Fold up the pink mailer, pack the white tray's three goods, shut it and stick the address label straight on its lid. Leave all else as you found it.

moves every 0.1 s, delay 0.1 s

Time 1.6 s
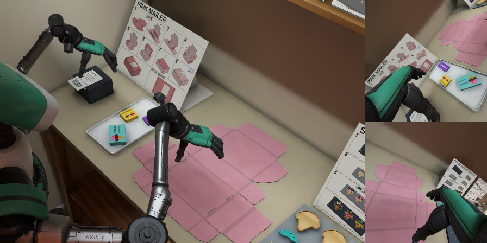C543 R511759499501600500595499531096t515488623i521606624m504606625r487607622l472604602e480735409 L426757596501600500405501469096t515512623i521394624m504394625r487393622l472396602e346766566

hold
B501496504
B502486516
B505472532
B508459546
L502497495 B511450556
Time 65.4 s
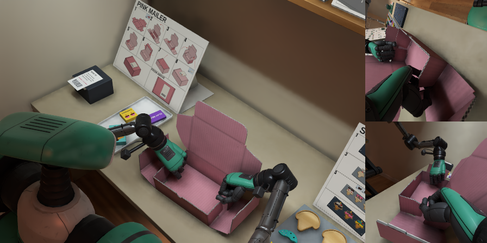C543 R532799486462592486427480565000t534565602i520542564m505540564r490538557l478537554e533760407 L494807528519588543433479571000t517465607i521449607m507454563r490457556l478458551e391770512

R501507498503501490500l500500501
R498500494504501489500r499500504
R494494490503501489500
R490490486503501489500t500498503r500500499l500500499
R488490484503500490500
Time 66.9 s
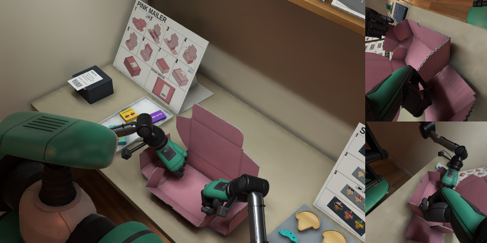C543 R522791471497600502425496566000t535565602i520542564m505540564r490537559l478537554e538760375 L494807528519588543433479572000t517464606i519450607m507454563r490457556l478458551e391770512

R501505501500502500500
R502511502499503501500
R503512503498502502500
R505510506497500503500
R508508509496500504500t499501500
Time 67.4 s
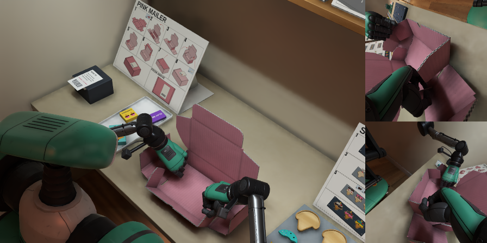C543 R523794472495600501427496568000t535565601i520542564m505540564r490537559l478537554e538761376 L494807528519588543433479572000t517464606i519450607m507454563r490457556l478458551e391770512

R511508512495500505500
R511510513495499507500
R511511513496499508500t499497504
R511513513496500508500t498496505
R510515512496500508500t498496506
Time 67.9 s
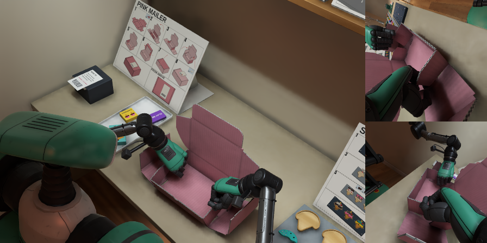C543 R528797479480598492427491568000t535568598i520542564m505540564r490537559l478537554e537762390 L494807528519588543433479572000t517464606i519450607m507454563r490457556l478458551e391770512

R508516510496499507500t498495506
R506517508497498507500t499495507 Lt502483488
R504517504497498508500t499494507
R501517500497499508500t499493508
R501516499497500504500
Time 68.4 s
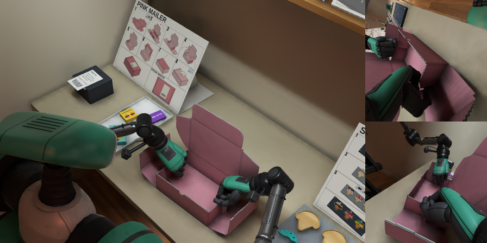C543 R530800483466593488427483567000t535567600i520542564m505540564r490538558l478537554e534762399 L494807528519588543433479572000t517464606i519449607m507454563r490457556l478458551e391770512

Rt498493507l500500501
R501517498497500501500
Rr499500502
Rt498492507
Rl500500502 L501500501
Rt498491508 L501498501t501487492i501506496m500501500
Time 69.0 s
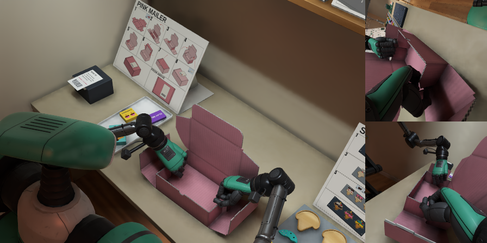C543 R530800483465593489428481566000t535567600i520542564m505540564r490537557l478537554e534762400 L494807528519588543433479572000t517464606i519449607m507454563r490457556l478458551e391770512

Rr500500503 Lt500495498i500502499m500501500
L502499501t500501500i500499500m500500501
Rt497491508 L503499500m501500500
Lm500500499
Rt497490508 L503501500t500500499m500500499
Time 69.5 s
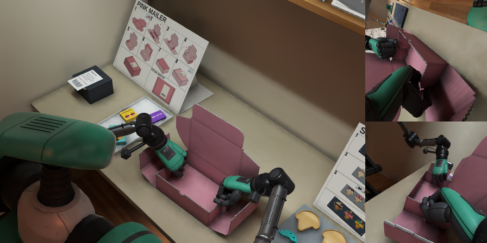C543 R530800483465593489428481566000t535566601i520542564m505540564r490538558l478537555e534762400 L494806527519588543433479572000t517466607i519449607m507453564r490457556l478458551e391770512

L503498500t500502499i500497500
L503484501499500500500t500508498i498488500m500502503r500501502l500501501
Rt497490509 L502468502498500501500t501503499i499494500m499502505l500500503
L499464501492498503500t501505500i499492500m499501506r500502506l501502505
L498466500487496505500t500503501i499494500m500500506r500501504l501503504
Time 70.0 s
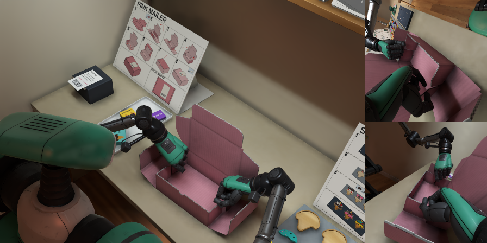C543 R530800483465593488428481566000t534566601i520542564m505540564r490538558l478537555e534762400 L494796527518589541433480572009t517471606i518440607m506455567r490458558l478458553e392768513

L497471500484496507500i499494500m500500502l501502504
Rt497489510l501500500 L497476500483496507500m500500502r500502503l501501503
L496479500482495507500t500499500i500498500m500500502r500502503
L495480502482496505500t501500500i500498500r500501503l500500502
L492482507482497501500t500501500m500500502
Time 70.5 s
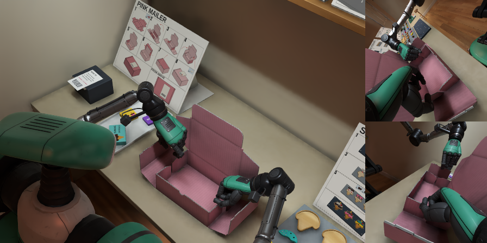C543 R530800483465593488428481566000t534566601i520542564m505540564r490538558l479538555e534762401 L490780524506599509429498570015t517474606i517433608m506455572r490461564l479461559e400762517

Rt497489510 L488485512483498497500i500499500m500501502
Rl499500500 L484491517484499493500r500499501
Rr500500503 L482495520486499490500t500501500i500499500
L481497521487500488500
Rt497488510 L482497520488500488500
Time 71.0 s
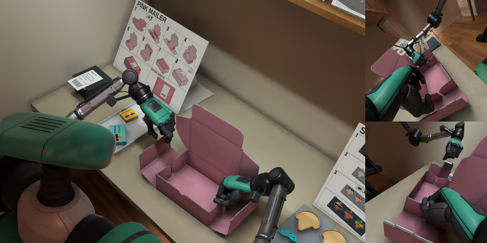C543 R530800483465593488428481566000t534566601i520542564m505540564r490538558l478538555e534762401 L482774530518597484429525566017t517475606i517431608m506456574r490460566l478461560e394763517

L490499513492500492500
hold
Rl500500499
Rt497488511
hold
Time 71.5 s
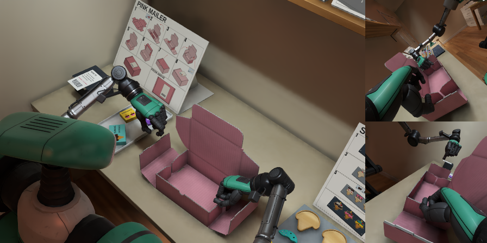C543 R530800483465593488428481566000t534566601i520542564m505540564r490538559l478538554e534762401 L478773534528593475432538563017t517475606i517431608m506456574r490460566l478461560e390765515

hold
Rl501500500 L503502502
L504503502
hold
Rr499501502
Rl500500501
hold
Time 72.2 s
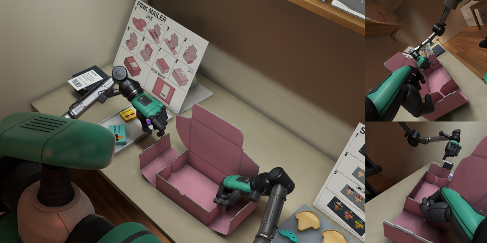C543 R530800483465593488428481566000t535566602i520542564m505540564r490538558l479538554e534762401 L479774534528593475432538563017t517475606i517431608m506456574r490460566l478461560e391765515

Rr500500502 Lt500501501i499498502
Lt501506509i499491511m499499512r500500503l501500501
Rt496487510 Lt502518516i500478517m498489532r499498527l501502514
Lt499529515i503472513m498461546r497472551l499490538
Rr500499502 Lt498528507i504479505m499442536r497444549l494458546
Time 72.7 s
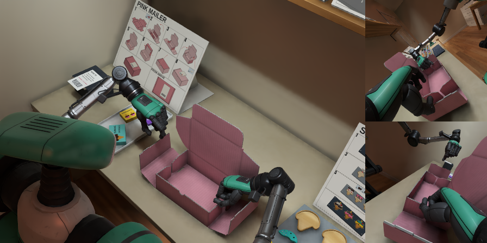C543 R530800484465593488428481566000t535566602i520542564m505540564r490538559l479538554e534762401 L479774534528593475432538563031t518483616i516419620m505455590r490462575l479463564e391765515

Rl500499500 Li504490500m500451515r499445526l492438527
Rr500499501 Lt498507498i502495498m500478501r500466504l495451504
Lt499503499m500491499r500482498l499475493
Rt496487510 Lr500490498l500490495
Lm500497500
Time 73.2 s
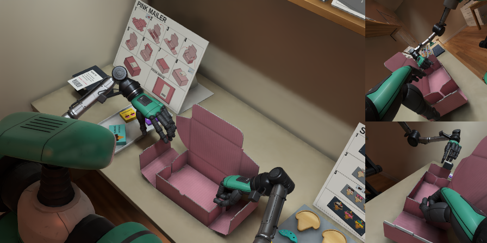C543 R530800483464593488428481567000t534566602i520542564m505540564r490537558l478537554e534762401 L478774534528593475432538563096t515512623i521399626m504395625r487396622l472400604e391765515

hold
Rt496487510l500501501
hold
Rr499500502
hold
Rr499501502
Rr500501502
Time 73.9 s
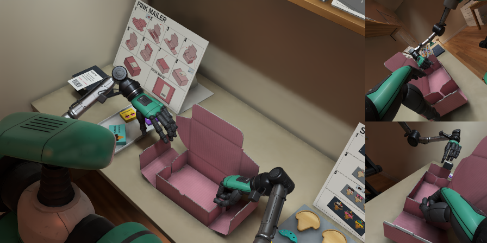C543 R530800483465593488428481567000t534565602i520542564m505540564r490537558l478538555e534762401 L478774534528593475432538563096t515512623i521399626m504394625r487393621l472396602e391765515

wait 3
Rl500500499
hold
hold
Rl500499500
hold
Rr500500502
hold
hold
Rr500499501
hold
hold
Rr500500502
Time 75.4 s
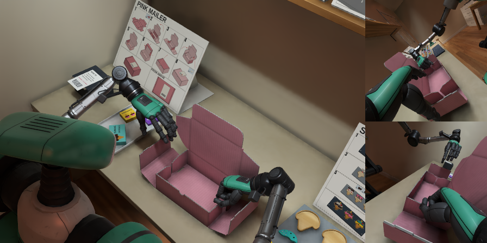C543 R530800484465593488428481567000t533565602i520542564m505540564r490537558l478537554e534762401 L479774534528593475432538563096t515512623i521399626m504394625r487393621l472396602e391765515

R501518497t499489509
Rr500500503
Rt500489509
Rl501501500
Rt501490509
Rr499500504
Rt502490508l500500501
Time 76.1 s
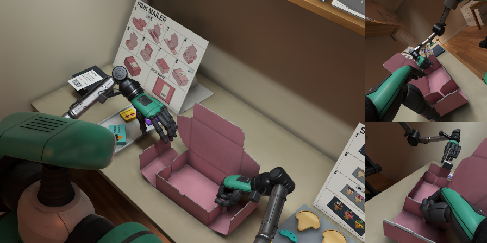C543 R531800484465593489428481567000t533564603i520542564m505540564r491537557l479538554e534762401 L479774534528593475432538563096t515512623i521399626m504394625r487393621l472396602e391765515

Rt502491508r499501504
hold
hold
Rt502491507
Rr500500504
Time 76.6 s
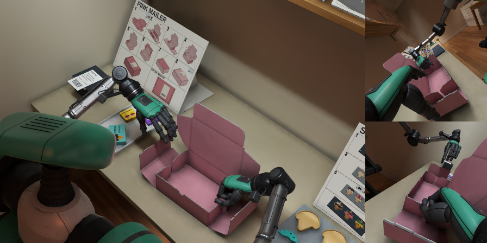C543 R531800484465593489428481566000t533564603i520542564m505540564r490538558l478538555e534762401 L479774534528593475432538563096t515512623i521399626m504394625r487393621l472396602e391765515

Rt503492507
Rl500499500
Lt500498501i500498499m500503500r500503500l500501501
Rt502492507r499500504 L500503503499500500500
L498505506t500496501m500501500r500501500
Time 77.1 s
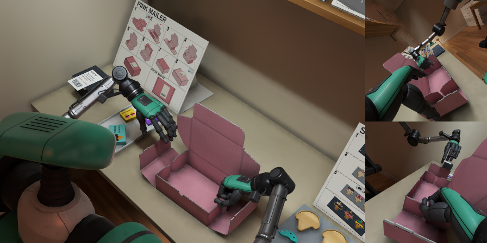C543 R531800484465593489428481566000t535565602i520542564m505540564r490538558l478537555e534762401 L478774534528593475432538563096t515511623i520400626m504396625r488396621l472397603e391765515

L497506508498500499500t500498501m500501500r500503500l500502501
L497506508t500491502i500501500m500504500r500505500l500504502
Rt501492507 L497506508498500499500t500496500i501498499r500503500l501500500
L497506508t499497500i501498499m500505500r500503500l501500500
Rt501492506 L497506508499500499500t499499499m500505500r500504500l500501500
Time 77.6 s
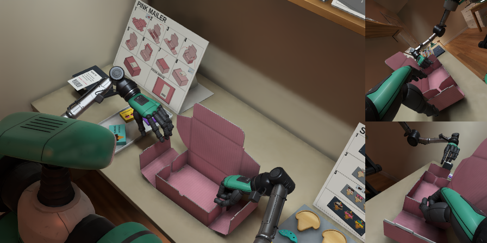C543 R531800484465593489428481566000t535565602i520542564m505540564r490538558l478537555e534762401 L476776537530591472433541562087t516504625i521404627m504400625r488400621l472399604e390766515

L497506508499500499500t500497500i500498498m500505500r500505500l500503502
L496506508498500499500t500496500i500502498m500504500r500504500l500505503
Rl500501500 L496506508498500499500t500492501i500496499
Rr500500504 L497506508t500500499i500493498l500501501
L497506508499500499500t500497500i500499499m500505501r500504500l500501500
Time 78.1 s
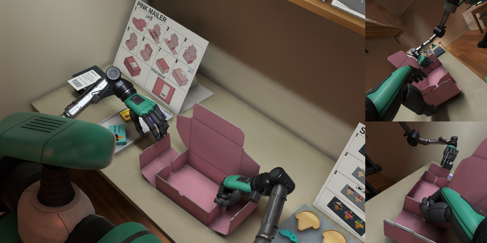C543 R531800484465593489428481566000t535565602i520542564m505540564r490538558l478538555e534762400 L473779541532590470434544561079t515498625i521403626m504406625r488405621l473405607e389766515

L497506508498500499500t500497499i500509499m500505500r500505500l500504502
L497506508498500499500t500495500i500510499m500505500r500505500l500502501
L497506508498500499500t500496500i500509500m500505500r500505500l500506502
Rt501492507l500500499 L497506508t500492500i500501500r500505500l500506501
L498507508499499499500t500499500i500501500m500501500r500501500l500505501
